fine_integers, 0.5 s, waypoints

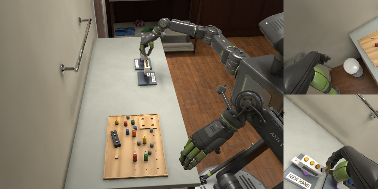R 338 -727 174, 3 0 -100, 98 -20 3, 5, tips 15 36 124, 24 57 125, 6 56 125, -10 43 56, -22 42 51. L 455 223 336, 0 0 -100, -100 0 0, 96, tips 15 12 123, 21 -106 124, 4 -106 125, -13 -107 122, -28 -104 102. Base. Camera 758 646 949, -21 -76 -61, -96 28 -1
33761,-72701,17380,24123,19736,355,549,1539,3594,12400,2360,5665,12535,647,5621,12463,-1000,4280,5563,-2189,4204,5065,45542,22258,33605,-22217,22211,41,9600,1502,1198,12309,2111,-10566,12424,401,-10619,12530,-1256,-10691,12154,-2816,-10436,10222,0,0,0

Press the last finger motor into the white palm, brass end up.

33884,-72671,16222,24123,19740,354,0,1617,4726,12000,2215,5009,12311,614,5064,12199,-1016,4302,5540,-2118,4116,5157,45552,22248,33606,-22219,22215,24,9600,1500,1195,12310,2112,-10563,12425,401,-10616,12531,-1257,-10692,12153,-2816,-10435,10224,-30,-46,-2
